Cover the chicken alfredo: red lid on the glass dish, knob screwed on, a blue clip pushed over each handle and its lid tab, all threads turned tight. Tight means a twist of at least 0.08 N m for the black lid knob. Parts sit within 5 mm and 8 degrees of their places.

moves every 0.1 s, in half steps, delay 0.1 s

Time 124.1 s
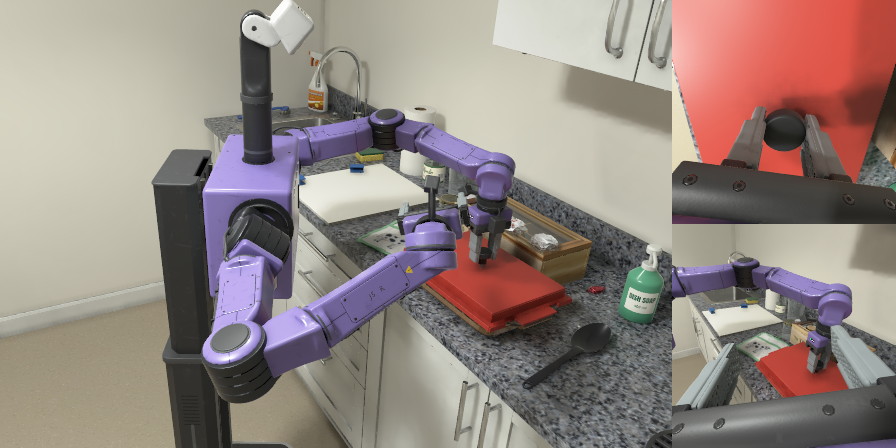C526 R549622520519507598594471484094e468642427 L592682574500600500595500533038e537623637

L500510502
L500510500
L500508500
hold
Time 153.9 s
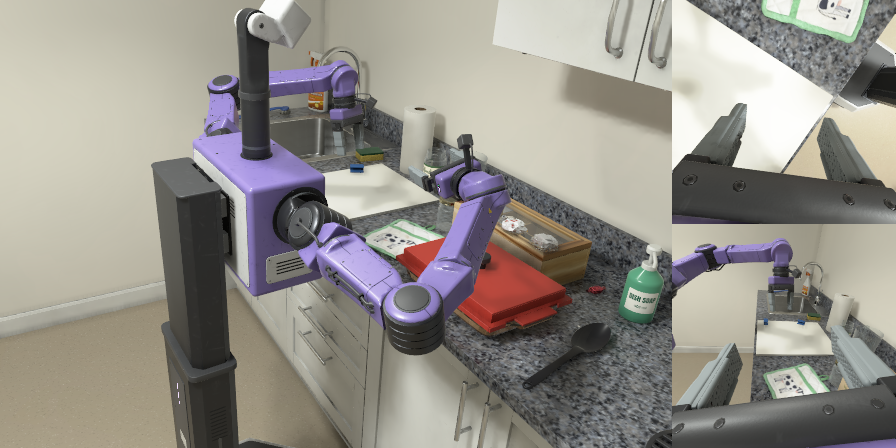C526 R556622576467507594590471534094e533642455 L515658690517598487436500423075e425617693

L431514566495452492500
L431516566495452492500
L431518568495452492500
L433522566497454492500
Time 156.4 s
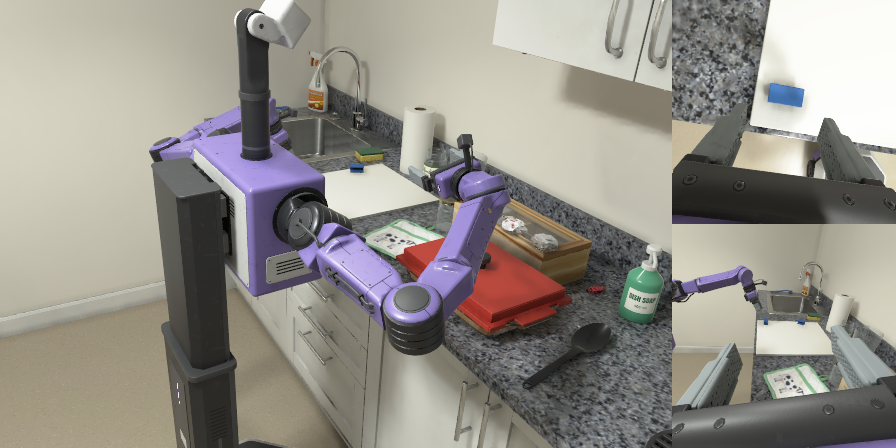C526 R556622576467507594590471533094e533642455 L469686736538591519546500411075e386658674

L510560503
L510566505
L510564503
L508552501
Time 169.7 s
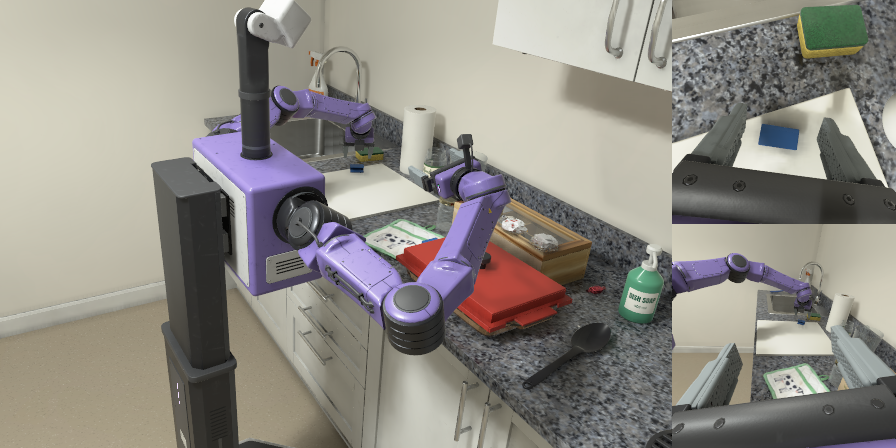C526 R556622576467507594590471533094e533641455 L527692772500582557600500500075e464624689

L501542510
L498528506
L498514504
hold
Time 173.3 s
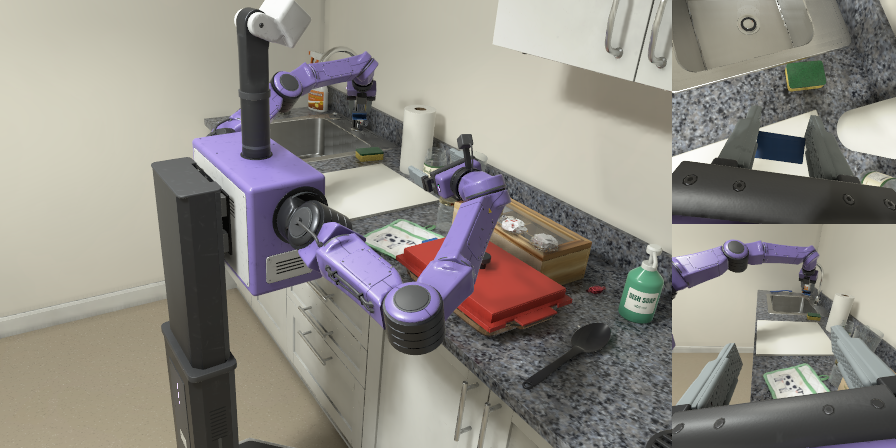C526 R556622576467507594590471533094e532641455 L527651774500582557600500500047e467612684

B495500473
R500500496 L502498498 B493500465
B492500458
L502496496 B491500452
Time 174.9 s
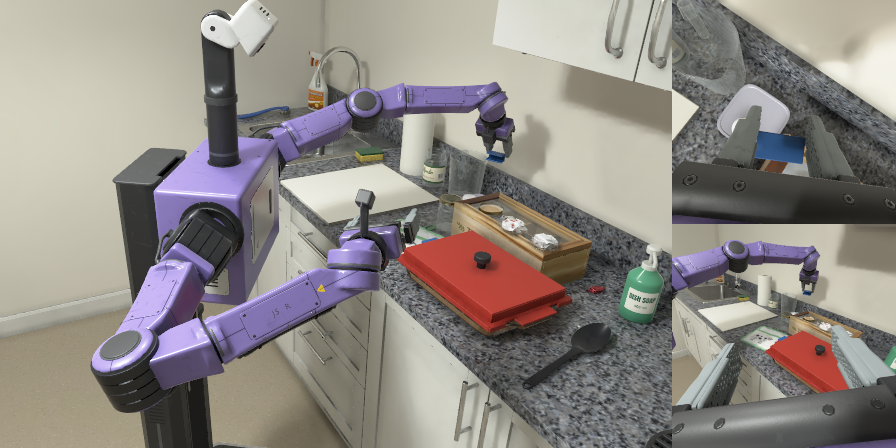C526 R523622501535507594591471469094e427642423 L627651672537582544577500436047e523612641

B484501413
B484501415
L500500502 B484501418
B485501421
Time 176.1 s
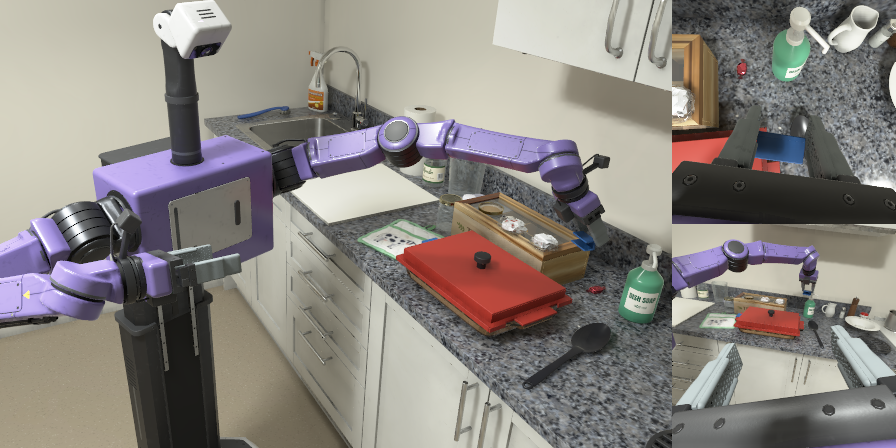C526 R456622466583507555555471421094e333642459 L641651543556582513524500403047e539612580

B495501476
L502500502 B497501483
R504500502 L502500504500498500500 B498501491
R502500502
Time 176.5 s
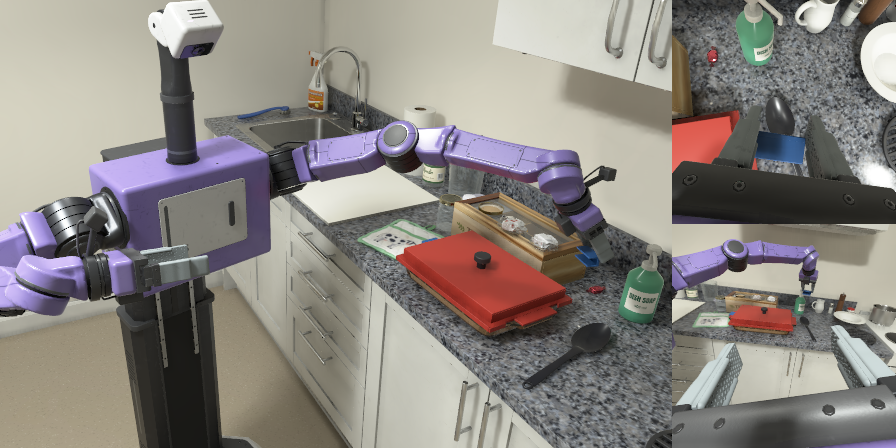C526 R447622465587507549548471417094e324642467 L637651528557582509516500401047e539612572

hold
hold
hold
hold
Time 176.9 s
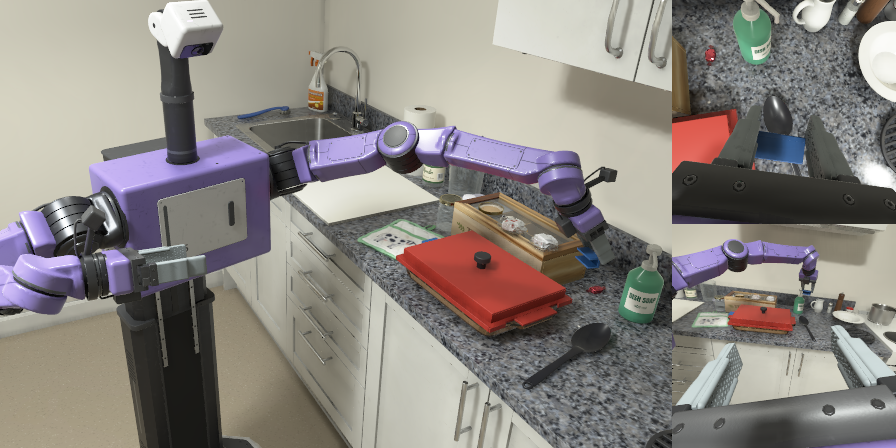C526 R447622465587507548548471417094e323642468 L637651527557582509517500401047e539612571

L496480498500506500500 B500500500
L494462496500512500500
L481448489500526500500
L467452483500536500500
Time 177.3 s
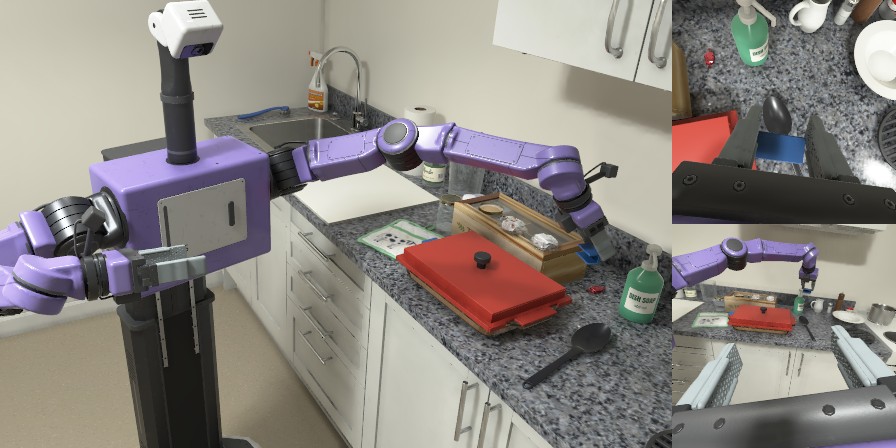C526 R447622465587507548548471417094e323642468 L637647527557582507513500401047e538611572

L458486479500544500500
L458526479500548500500
L466560481500550500500
L472574482500550502500
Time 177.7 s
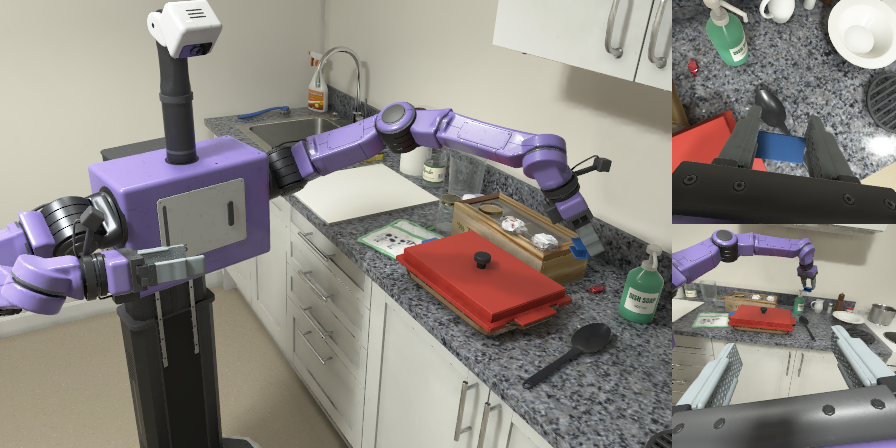C526 R446622465587507548548471417094e323642468 L630646523557582493488500401047e539605584

L479580486500550502500
L481580487500550502500
L483580489498550500500
L485578489498550500500
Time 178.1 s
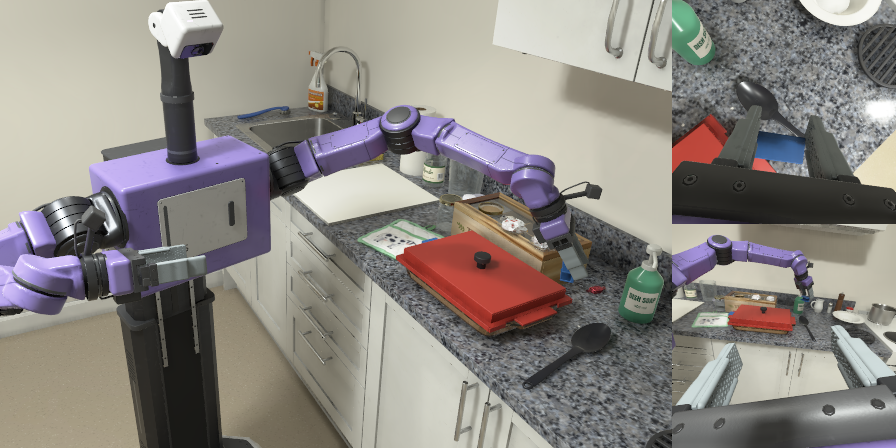C526 R447622465587507548548471417094e323642468 L626661520552582475456500410047e542611596

L487580491498550500500
L489580491500550500500
L489580493500550500500
L489578493500550500500
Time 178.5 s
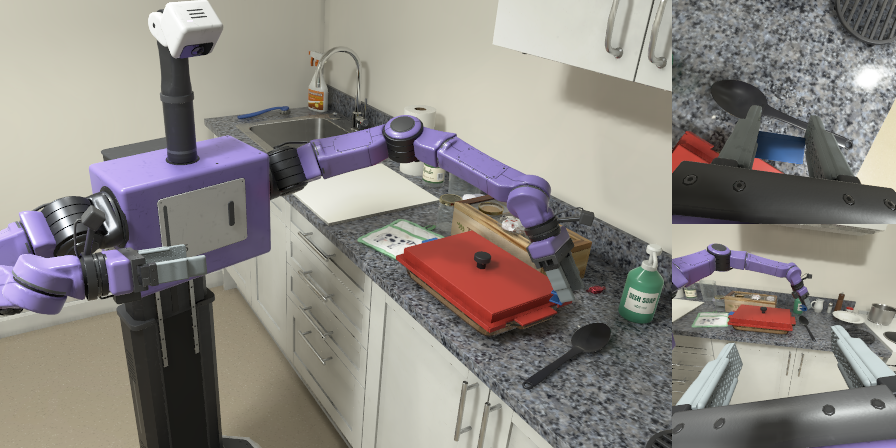C526 R447622465587507548548471417094e323642468 L625673519543582463435500424047e543617600

L490576495500550500500
L492574497500546500500
L492566499500536500500
L492556505500524500500
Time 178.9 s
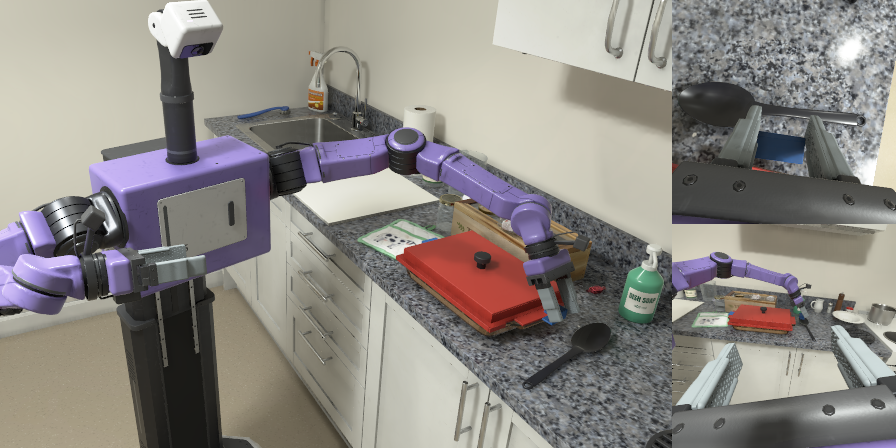C526 R447622465587507548548471417094e323642468 L623686518531582453416500445047e545624600

L491542511
L489530515500506498500
L491518513
hold
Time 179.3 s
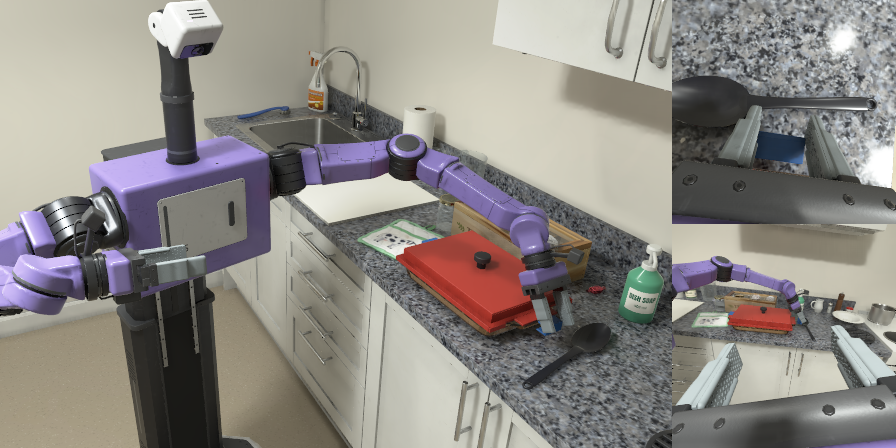C526 R447622465587507548548471417094e323642468 L621693520528582450412501452047e545628601

hold
L498502500500500502500
hold
hold
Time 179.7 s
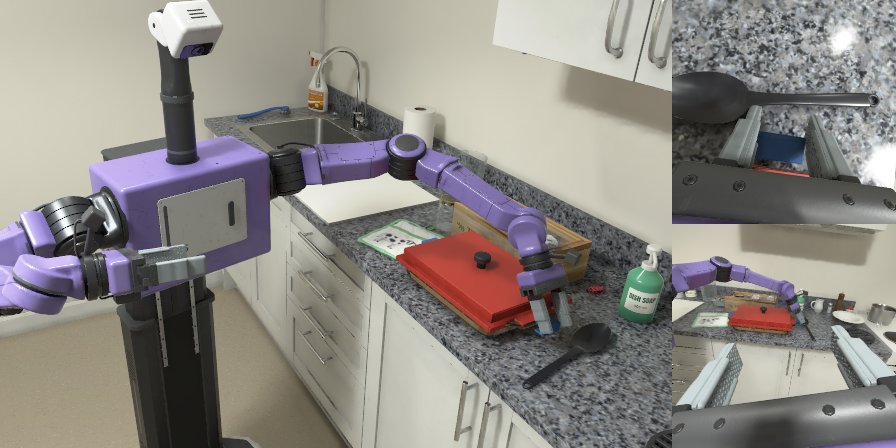C526 R447622465587507548548471417094e323642468 L621694520528582450412500452047e545629603

hold
L500498504
L498500506
L497500510
L495500510
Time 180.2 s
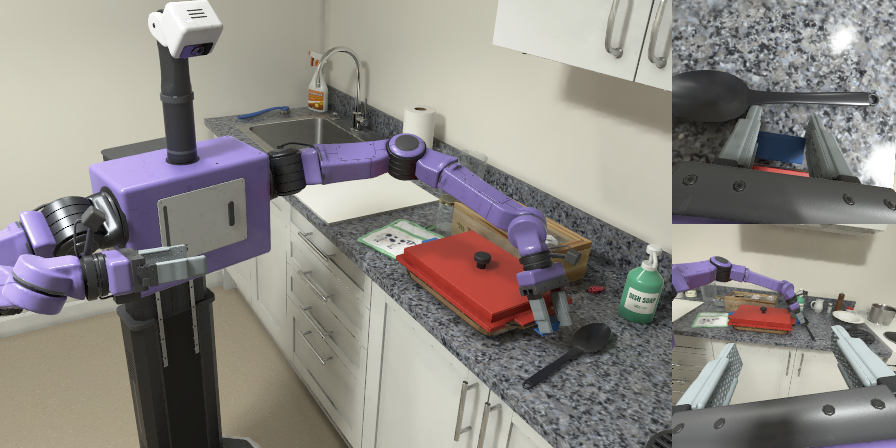C526 R447622465587507548548471417094e323642468 L621694521527582450412500452047e545629603

L495498510
L497498508
L496500506
L496500506
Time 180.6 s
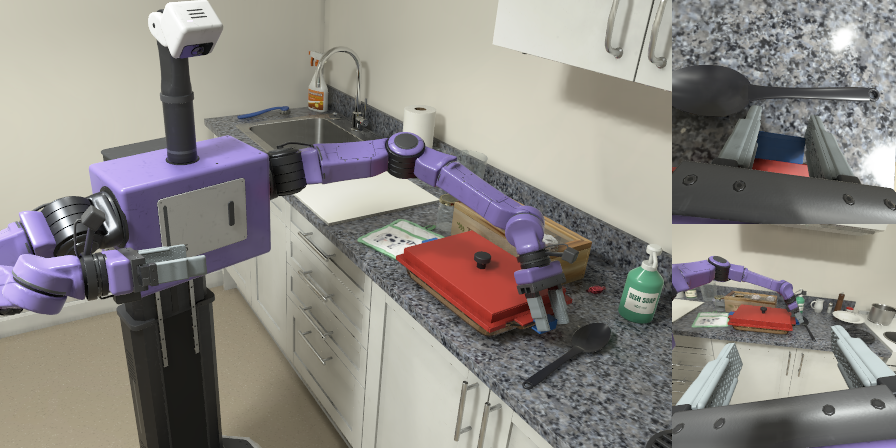C526 R447622465587507548548471417094e323642468 L620694522527582450412500452047e545629605

L497500508
L495500508
L493500511
L493500511
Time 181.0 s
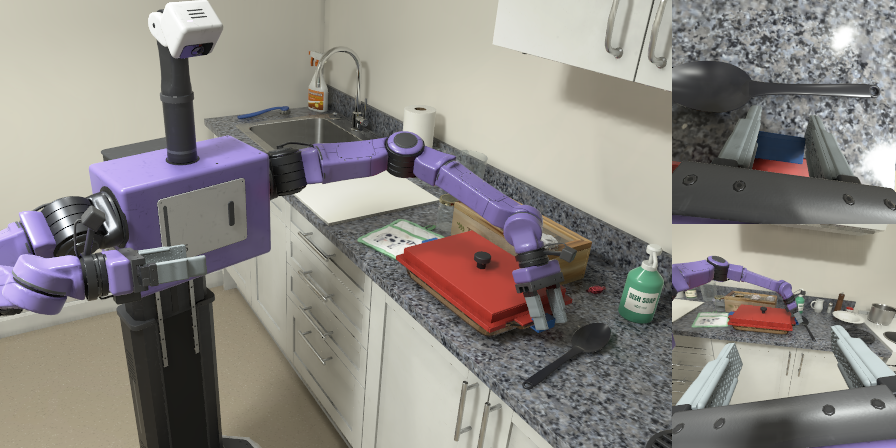C526 R447622465587507548548471417094e323642468 L619694524527582450412500452047e545629607

L495498512
L493500513
L493500513
L493500513
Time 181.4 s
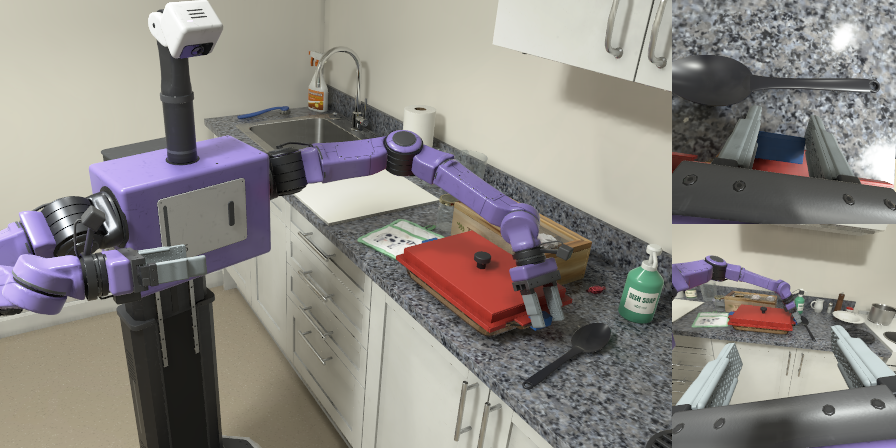C526 R447622465587507548548471417094e323642468 L618694526527582450412500452047e544629609

L495500510
hold
hold
L498500502500500500500
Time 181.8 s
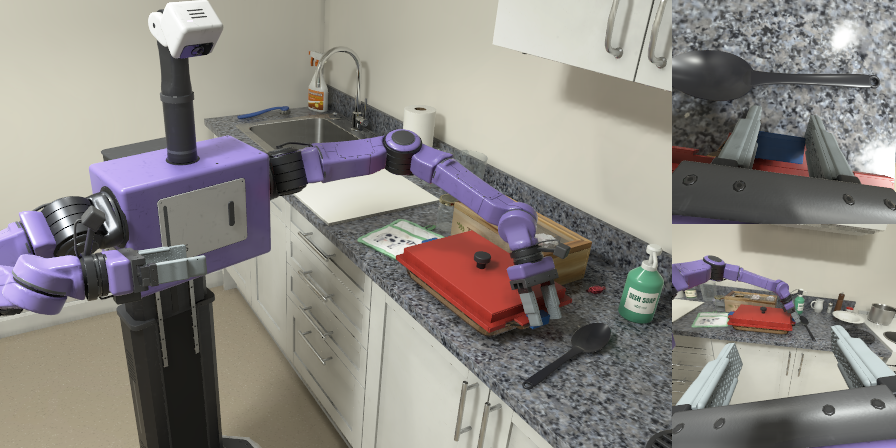C526 R447622465587507548548471417094e323642468 L618694527527582450412500452047e544629611

hold
hold
L500500502500500500515
hold
hold
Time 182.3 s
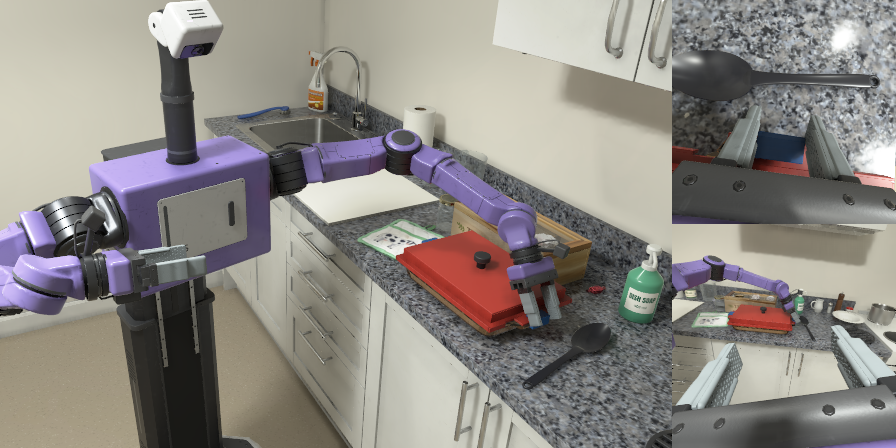C526 R447622465587507548548471417094e323642468 L618694527528582450412500452061e544629611

hold
L500496500
L500482498
L502464496500500500532
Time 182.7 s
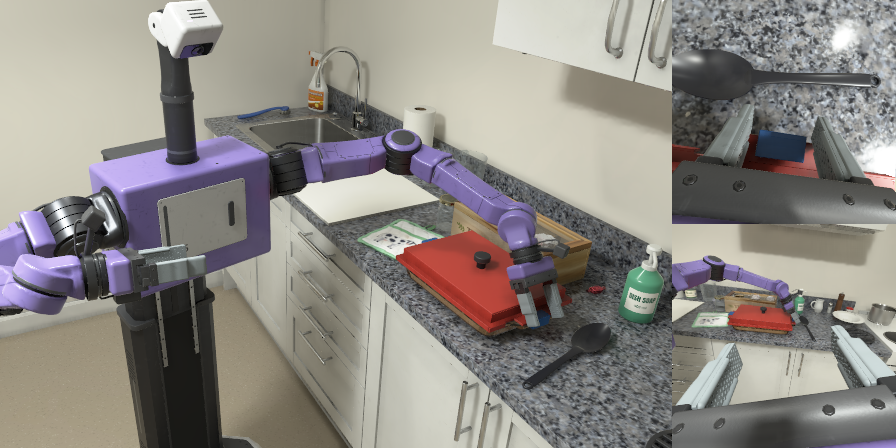C526 R447622465587507548548471417094e323642468 L618693527528582450412500452062e544629611

L504446494
L504432494
L502412496
L494396500
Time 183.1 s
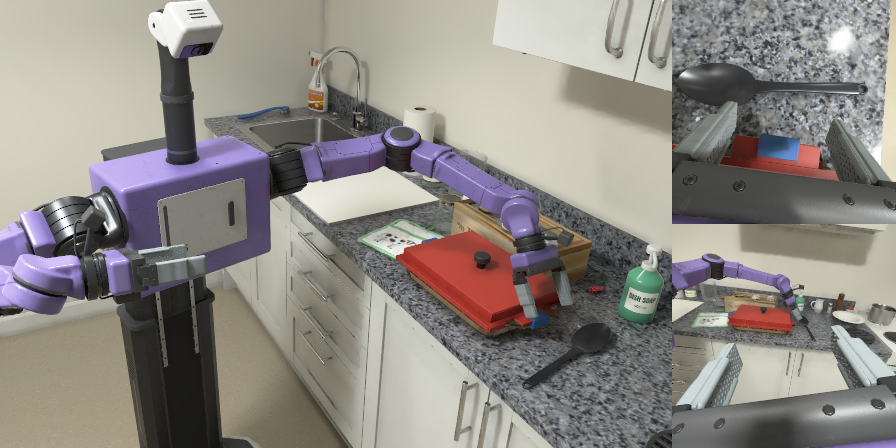C526 R447622465587507548548471417094e323642468 L618684526528582450412500452094e543627612

L473394514
L446404528
L421426538
L411446543
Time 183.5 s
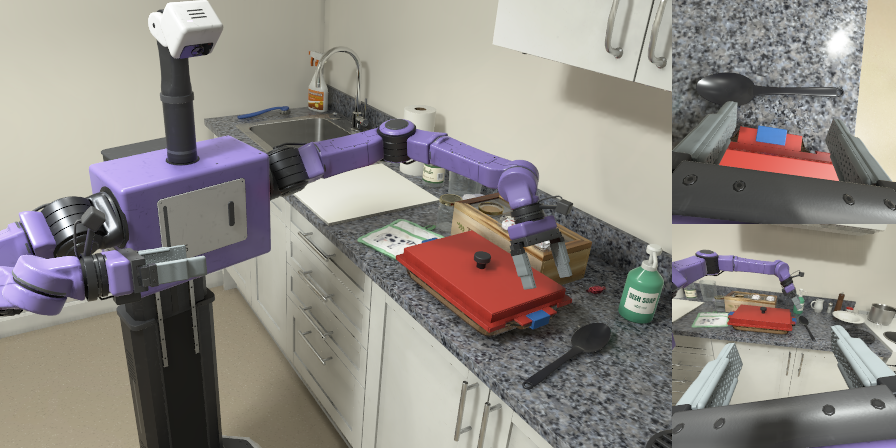C526 R447622465587507548548471417094e323642468 L613668529528582450412500452094e541623616

L419466539
L438480529
L463490515
hold
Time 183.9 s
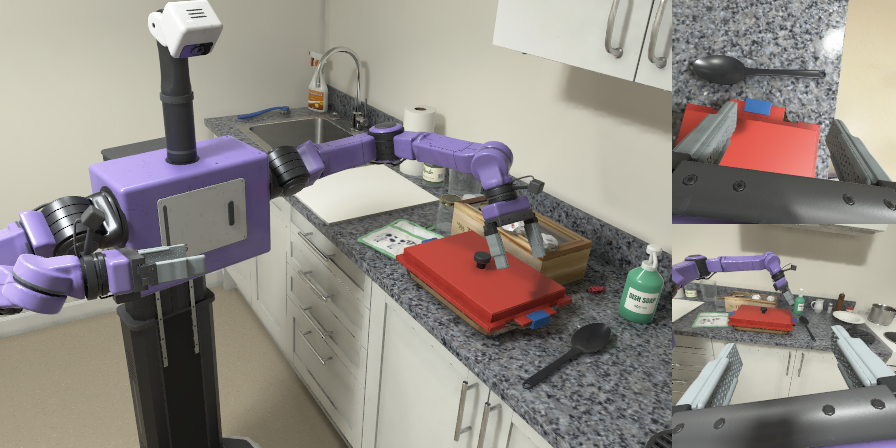C526 R446622465587507548548471417094e323642468 L600661535528582449412501452094e537629629

hold
hold
hold
hold
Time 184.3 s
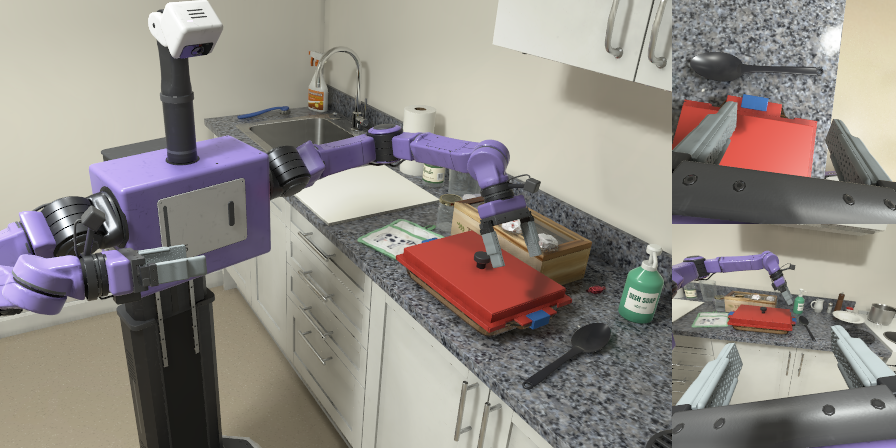C526 R447622465587507548548471417094e323642468 L599661535528582450412500452094e536630630

hold
hold
hold
hold
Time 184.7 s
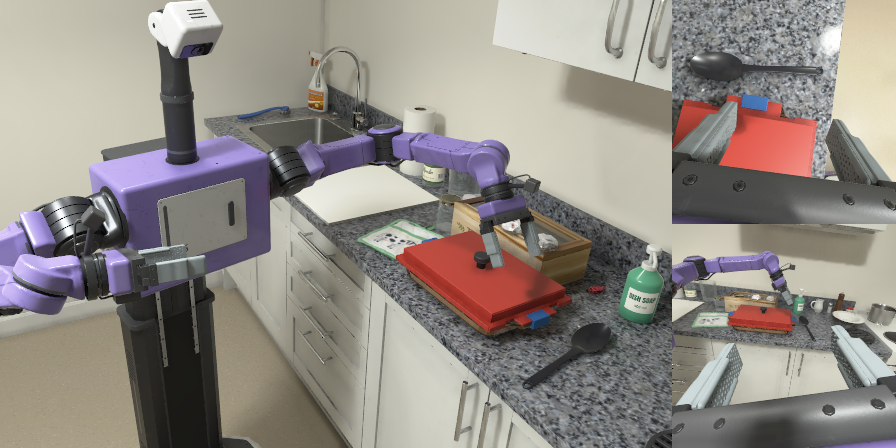C526 R447622465587507548548471417094e323642468 L599661535528582450412500452094e536630630

hold
hold
hold
hold
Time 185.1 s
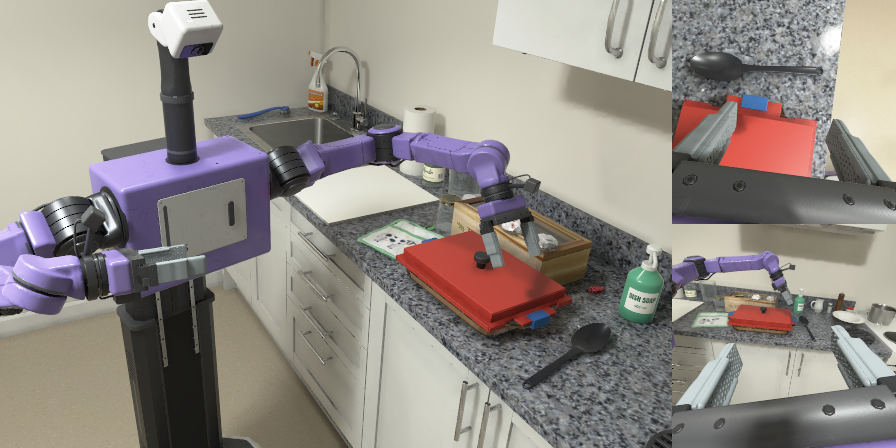C526 R447622465587507548548471417094e323642468 L599661535528582450412500452094e536630630

done
